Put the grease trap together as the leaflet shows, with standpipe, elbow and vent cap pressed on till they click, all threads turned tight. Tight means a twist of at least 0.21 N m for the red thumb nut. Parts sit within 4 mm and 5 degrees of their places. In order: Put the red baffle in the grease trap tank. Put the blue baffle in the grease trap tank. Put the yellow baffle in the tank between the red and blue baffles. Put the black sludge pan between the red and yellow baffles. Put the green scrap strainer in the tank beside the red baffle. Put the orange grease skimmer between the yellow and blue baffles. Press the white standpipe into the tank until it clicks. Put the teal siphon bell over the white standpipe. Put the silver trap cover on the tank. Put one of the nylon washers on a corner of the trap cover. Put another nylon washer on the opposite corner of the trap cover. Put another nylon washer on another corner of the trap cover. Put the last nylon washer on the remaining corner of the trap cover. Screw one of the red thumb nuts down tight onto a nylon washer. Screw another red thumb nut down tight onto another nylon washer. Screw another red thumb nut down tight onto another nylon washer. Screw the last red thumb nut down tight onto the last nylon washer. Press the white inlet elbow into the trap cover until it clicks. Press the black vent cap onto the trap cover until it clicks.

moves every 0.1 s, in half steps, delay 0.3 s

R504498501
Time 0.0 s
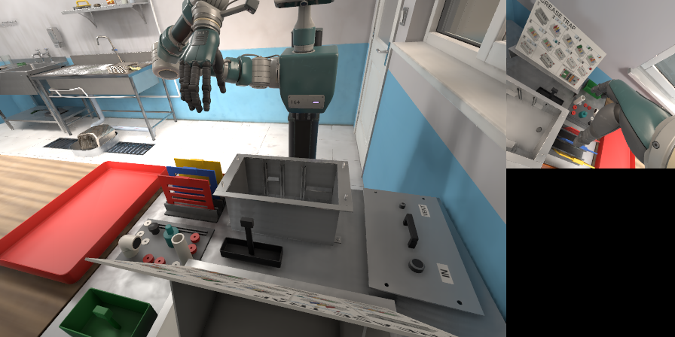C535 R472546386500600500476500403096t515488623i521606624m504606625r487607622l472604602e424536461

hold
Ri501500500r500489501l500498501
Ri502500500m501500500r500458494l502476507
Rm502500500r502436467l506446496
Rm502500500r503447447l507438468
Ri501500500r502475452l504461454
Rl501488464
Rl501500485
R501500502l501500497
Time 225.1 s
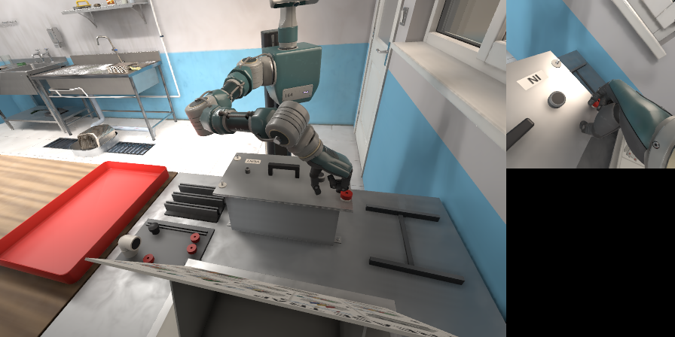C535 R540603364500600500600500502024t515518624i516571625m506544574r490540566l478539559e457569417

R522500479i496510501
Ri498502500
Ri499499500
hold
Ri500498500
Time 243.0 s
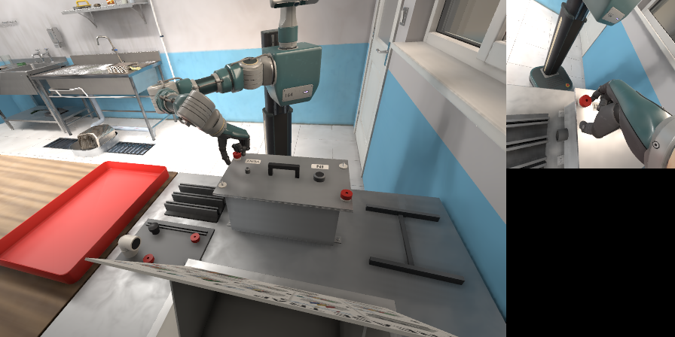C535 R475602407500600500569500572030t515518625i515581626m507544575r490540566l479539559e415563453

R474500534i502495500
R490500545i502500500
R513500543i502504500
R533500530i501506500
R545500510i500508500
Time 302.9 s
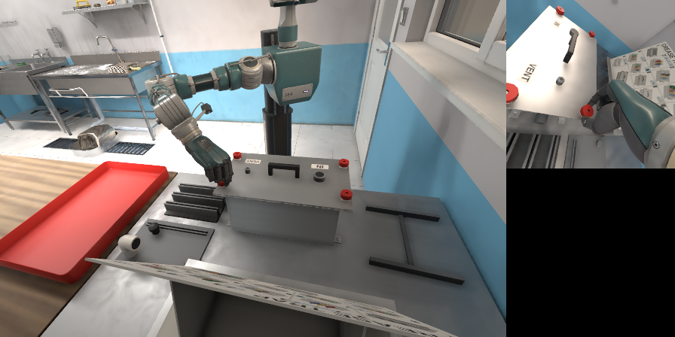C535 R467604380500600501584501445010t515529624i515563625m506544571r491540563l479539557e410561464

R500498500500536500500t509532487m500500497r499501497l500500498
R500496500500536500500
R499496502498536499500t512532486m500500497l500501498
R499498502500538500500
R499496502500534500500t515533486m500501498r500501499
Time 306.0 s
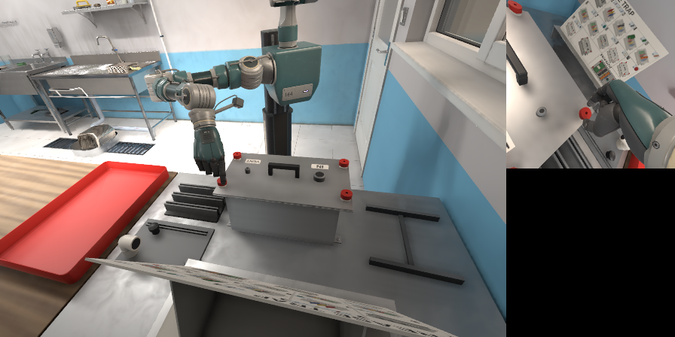C535 R468600380501600500523500403018t511523624i517568625m506545564r490542556l478541551e409558468

Rr500500502l500500502
Rr500500502
Rt500497500i500505501m500499505
Rt500487502i501514502m499502521
Rt500476500i504525500m498523542r500500501l501500501
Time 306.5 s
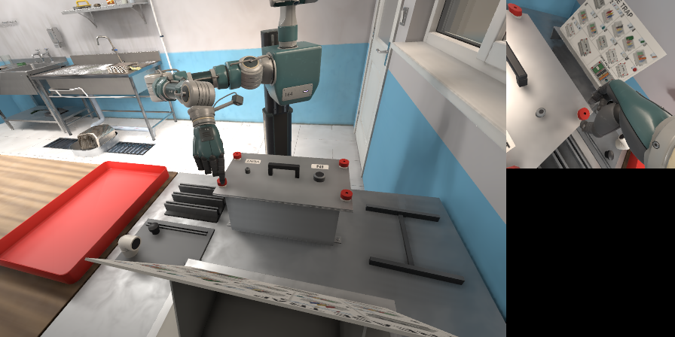C535 R467598380501600500523500403024t514520625i516573625m506544573r490540563l478540557e409558468

Rt501473498i506523499m500555546r500500501
Rt501480497i506518497m501555530r500500502
Ri505509498m502539510r500500501l500499501
Rm501519500
Rm500508500
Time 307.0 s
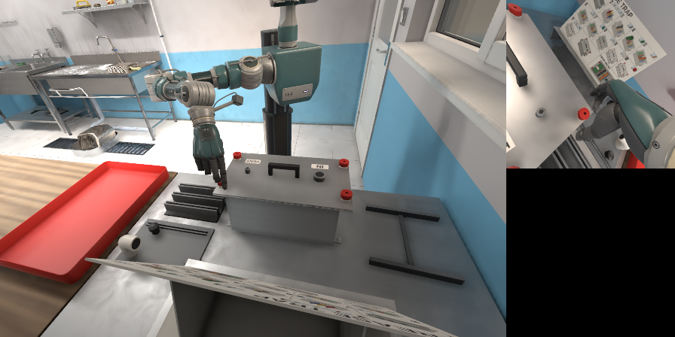C535 R467598380501600500523500403079t515495625i520600626m505577622r490540565l479540558e409558468

R499500502t500502501i500497501m500496500
R481504495500504500500t500508501i500491501m500488500
R458510488500508500500t500511501i500488501
R431514479499512502500t500514501i500489500m500489500
R412518472499516502500i500490500m500488500
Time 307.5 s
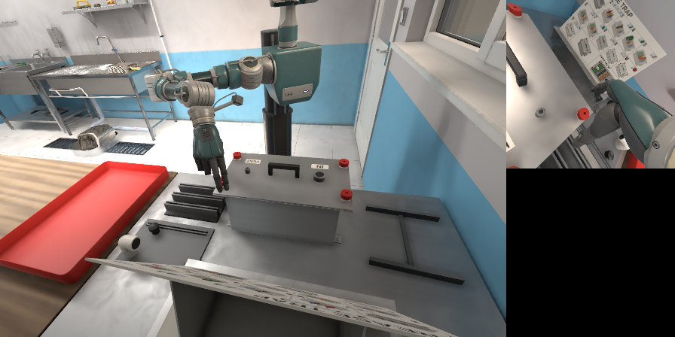C535 R467599380501600500523500403096t515489623i524604625m506602626r490540566l479539559e409558468

R401522469500518500500t500505499i500490500m500488500
R401524469498518499500t500502498i500490500m500495500
R401522469498518501500t500507500i500497500m500496500
R401520469499518502500t500509500i500496500
R399522468499518502500m500494499r500500499
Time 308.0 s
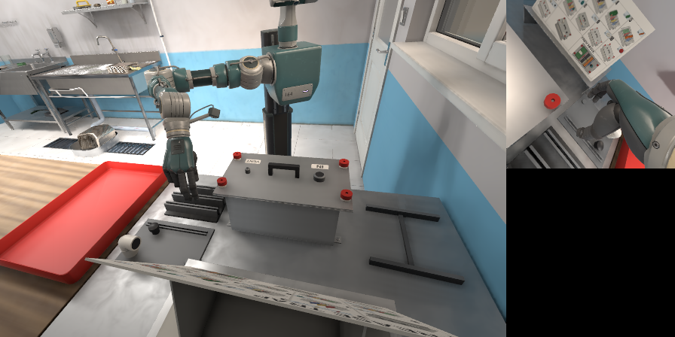C535 R446604373501600501510500401066t515504625i523585626m506583626r490540566l479539559e408555472

R401524469499520502500t500499500i500499500m500499500r499500500
R400524470499520502500t500502500i500499500r499500500
R402526471499518502500t500511499i500494499m500496499r500500499l500500499
R403528469498518501500t500501500i500499500m500501500r501500500l501500500
R409532471498518501500t500499500i500501500
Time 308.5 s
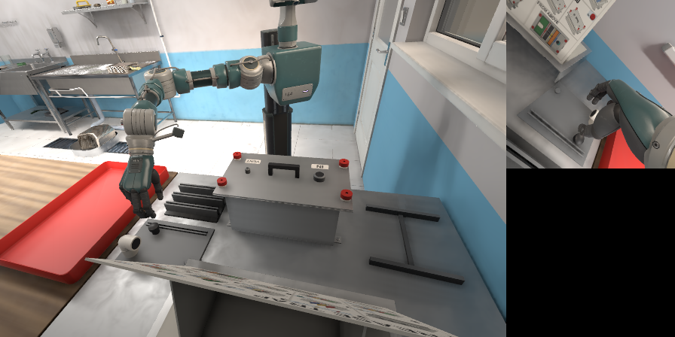C535 R420610364500600500493500400054t515511625i523581626m506579625r490540566l479539559e408556471

R427534478499518502500t500496500r500500501l500500501
R452534487499514502500
R477530494
R494528500
R501516502500502500500
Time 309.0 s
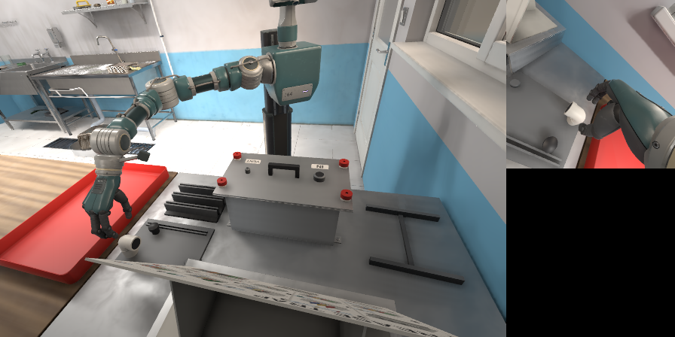C535 R397619356500600500478500402052t515514625i523580626m506580625r490540566l479539559e411563463

hold
hold
R503498503
R503500503
R501512502500504500500
R501526502500508500500
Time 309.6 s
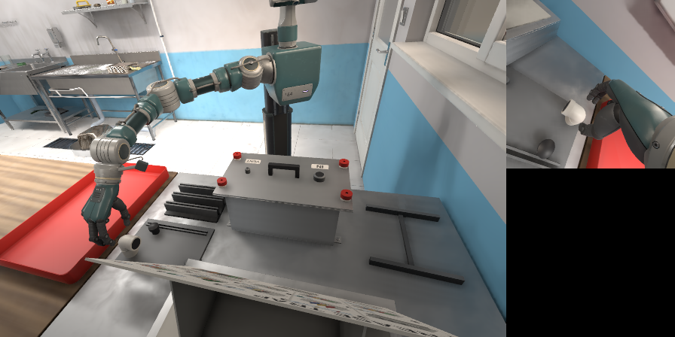C535 R395624355500600500476500403052t515514624i523580626m506580625r490540566l478539560e412565461

R501544502
R501554502t500504500i500497500m500497500
R501552502t500506500i500495500m500495500
R501540502i500495500m500495500
R503520503t500505500i500495500m500495500
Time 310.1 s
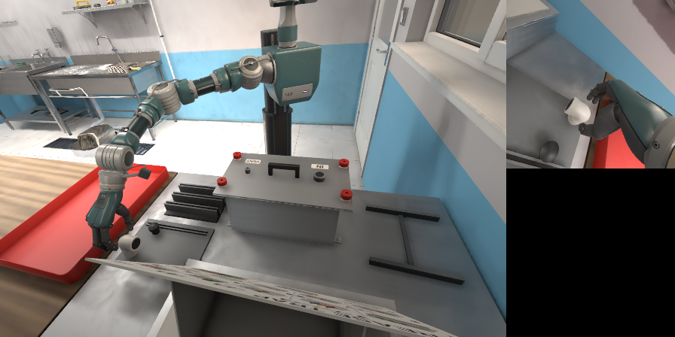C535 R395631355500600500472500404052t515514624i523580626m506580625r490540566l478539560e412566460

Rt500504500i500494500m500495500
Rt500504500i500494500m500495500
R501496502t500498500i500494500m500495500
Ri500499500m500495500
Rm500495500
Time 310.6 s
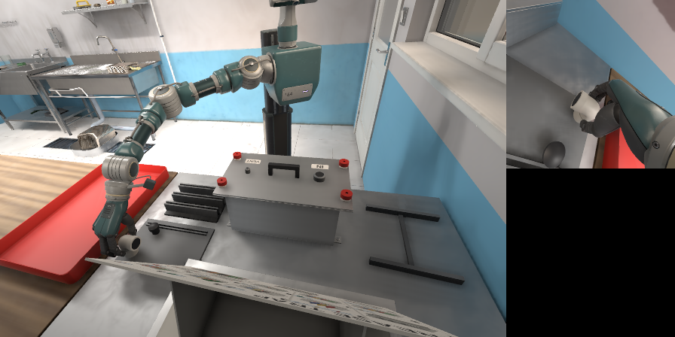C535 R395638355500600500472500404037t515521625i523572626m506573625r490540566l478539560e413569459

Rm500495500
Rt500507499i500495499m500497499
Rt500509499i500494499r500500498l501500498
Rt500509499m500497498r500500497
Rt501510498i499495499m500496498l501500497
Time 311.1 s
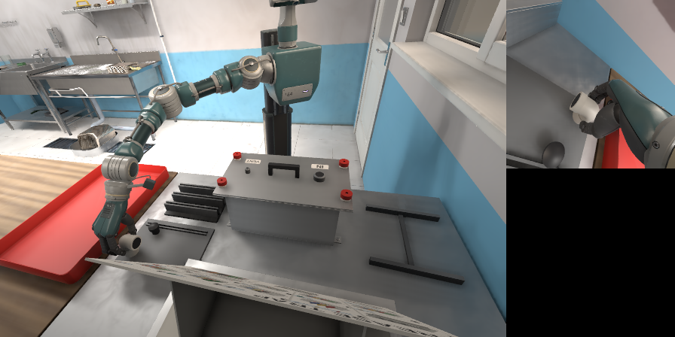C535 R395638355500600500472500404036t515518625i524570626m506567626r490540566l478539560e413569459

Rt501510498i499494499m500495498r500500497
Rt501511498m500494498l500501498
Rt501512498i499493498r500501498
Rt501514498m500494498r500501498l500501499
Rt501515497i499492498m500493498l500501499
hold
Rt502517497i499491498r500501499l500500499
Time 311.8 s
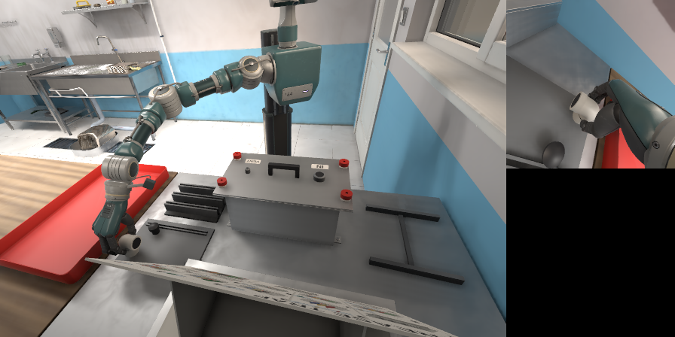C535 R395638355500600500472500404032t515520624i524567625m506566625r490541562l479540556e413569459

Rt502518496m499492497r500501498l500500499
Rt502519495i499490497
Rt502520495i498489497m499491497l500500499
Rt502521495
R503496503t502522495i498488497m500490497r500500499l500501499
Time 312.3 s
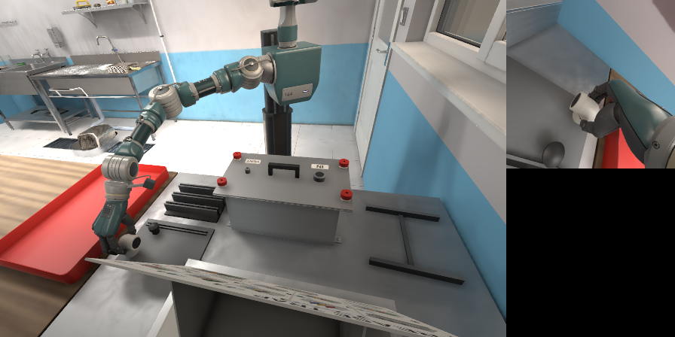C535 R395638355500600500472500404031t515521624i524567625m506566625r490542560l478540554e413569459

R503482503t502523494m500490496
R501466502t502524493i499487496m500489496r499501499l501501499
R501450502t502525493i498486496r499501499l501500499
R505438505t502526492m500488495r500501499
R513418506t503527492i498485495m500487495r500500499l500500499
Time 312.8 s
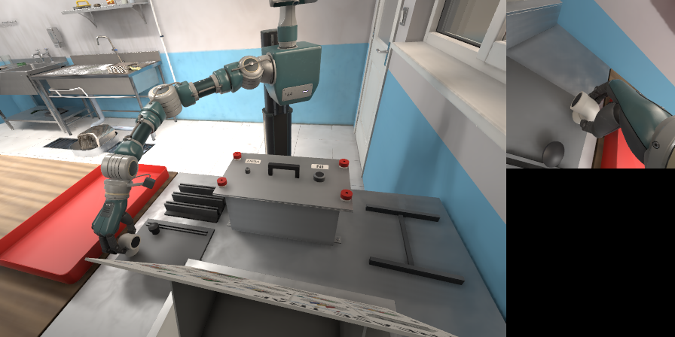C535 R395636355500600500472500404031t515521624i524567626m506566625r490542558l478541553e413569459

R521400506t503528491
R537394508t503529491i498484495m499486494
R551396512500498500500t503530490i498484495
R569406515t503531490i498483495m499485494
R582420518t504532489i498482494
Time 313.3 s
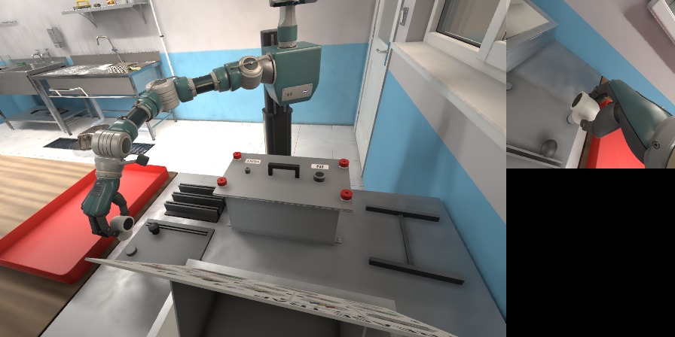C535 R398616356500600500472500404030t515522624i524567625m507566625r490543557l478541552e411564462

R594436520t504533489m500484493
R602450520t504534488i497481494m499483493
R611466520501498498500t505535487i497481493m499483492
R614474521
R614480523t505537486i497480493m499482492e506508479
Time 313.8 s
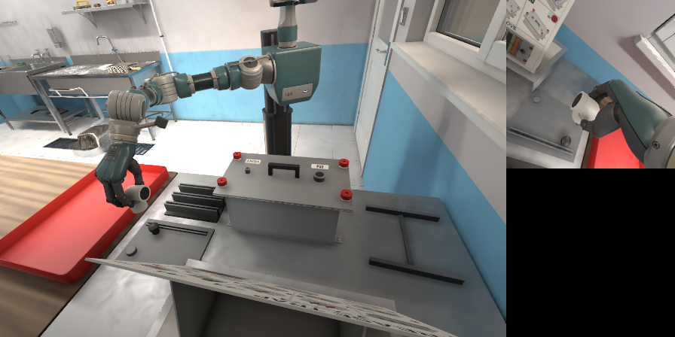C535 R417595360499600500473500404030t515522624i525567625m507566625r490543557l478541552e410560465

R614484523e510510472
R614486523e516510463
R614486521501498498500
R614484521
R614484523
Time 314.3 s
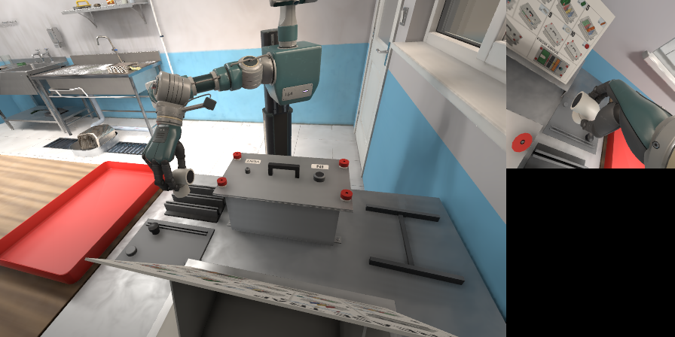C535 R446590365499600499473499404030t515522624i525567625m506566625r490543557l478541552e412561460

R614486523t506538485i496479492r500501499l500500499
R614486523502498501500
R614486523
R614484523e560506433
R614486523
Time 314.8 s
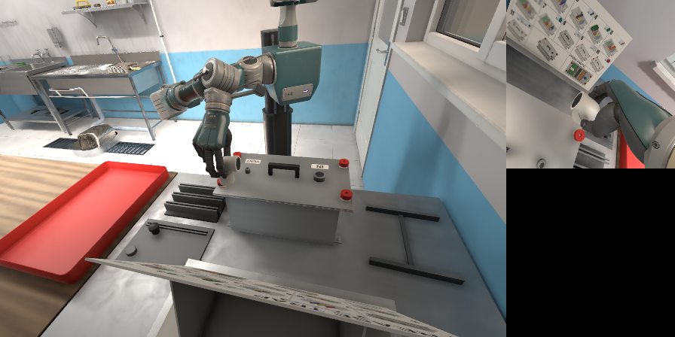C535 R475586370500600499474499403030t515522624i524567625m506566625r490543556l478542551e420566446

R614486523e574492435
R616490524501498498500e567474444
R616490522501498498500e563452451
R614496523e569446455
R610506522
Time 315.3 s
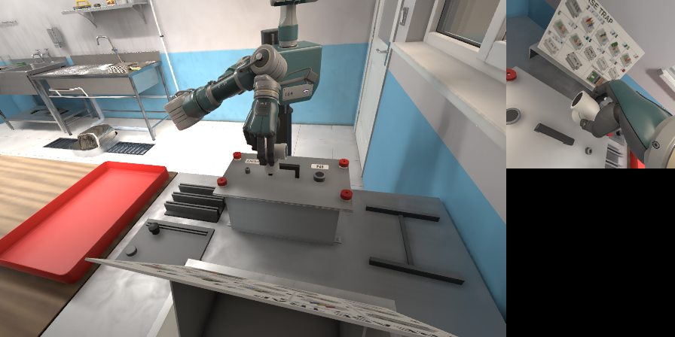C535 R505583375499600500475499403030t516522624i524567625m506566625r490543556l478541551e438568428

R596524520
R576540517501498498500
R545542510t504538485
R517534507
R503518505500500500500
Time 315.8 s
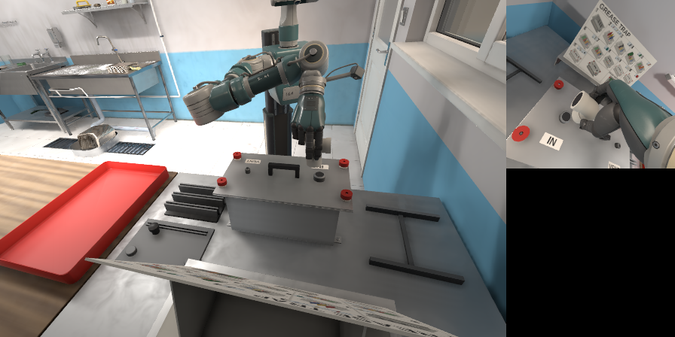C535 R532585380499600500475499403030t516522624i524567625m506566625r490543556l478541551e457560416

hold
hold
hold
R502502501498502506500t504539484i497477491m500481491
R504506501497502512500t504540484e512486495
R506508502496502513500
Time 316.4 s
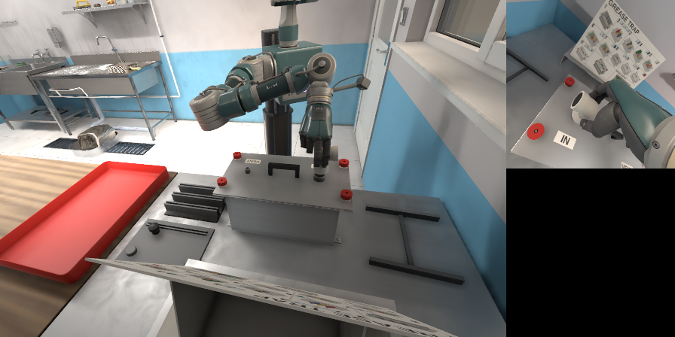C535 R536591381500600500476500403030t516522624i524567625m506566625r490543556l478541551e461564415

R504508501497502512500
R502512501e502484499
R501518502e496480501
R501518502e494486500
R501520502e496496501
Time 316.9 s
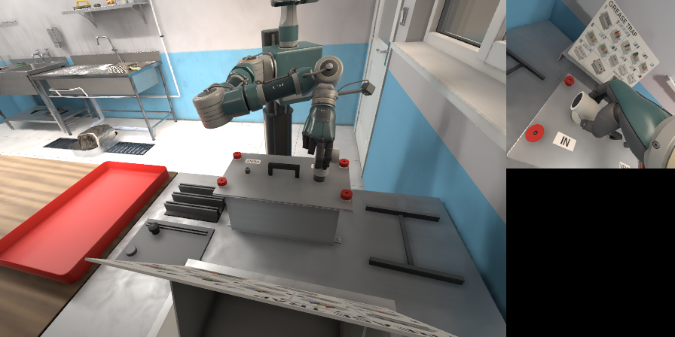C535 R536593381492600498475496403030t515522624i525567625m507566625r490543556l478541551e465562413

R503512503
hold
hold
hold
R501502502500502500500e498496499
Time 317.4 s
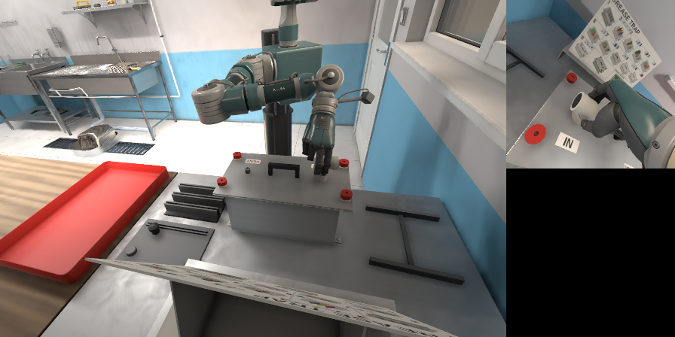C535 R536597381491600497474495403030t514522624i525567625m507566625r490543556l478541551e464559414

R501506502500504500500
R503510503500504500500t507540484m499480491
R501514502502504501500
R501518502502504501500
R501522504502506501500
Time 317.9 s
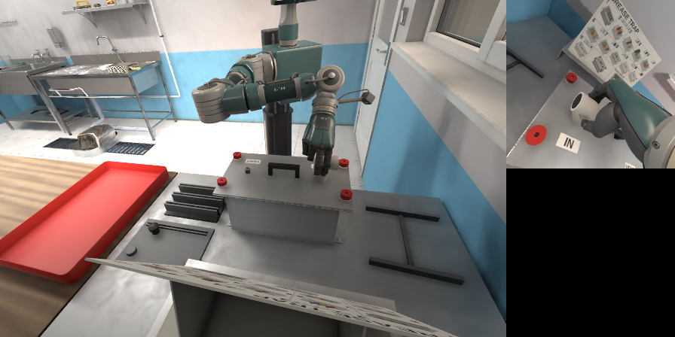C535 R536597381491600497473495404029t513522624i525567625m507567625r490543556l478541551e464558414

R501526504
R501530504502504501500t507540483i496480493
hold
hold
Re498460501
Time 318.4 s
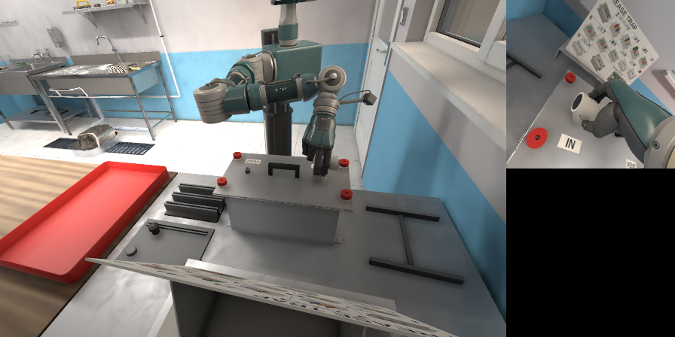C535 R536598380491600497469495405029t512523624i525566625m507567625r490543556l478541551e465558413

Re498460501
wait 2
R501520504t505531490i498484495m499484494
R501514504t502511498i499494499m500494499e498494499
R501510504t500499500i500501500m500501500
R501506504t500499500e495480503
R503502505t500499500i500502500m500503500e498480501
R503494505t501498500i500502500m500502500e498478501
